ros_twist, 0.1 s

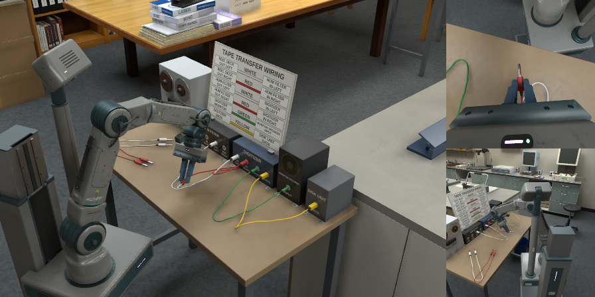R 242 345 58, -4 -48 -88, -100 7 0, 13. Base. Camera 976 -922 1086, -36 77 -53, 91 41 -1

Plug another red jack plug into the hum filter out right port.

twist: {linear: {x: -0.005, y: 0.074, z: 0.032}, angular: {x: 0.03, y: 0.01, z: 1.23}}
gripper: {position: 0.000}
cmd_vel: {linear: {x: 0.000, y: 0.000}, angular: {z: 0.00}}
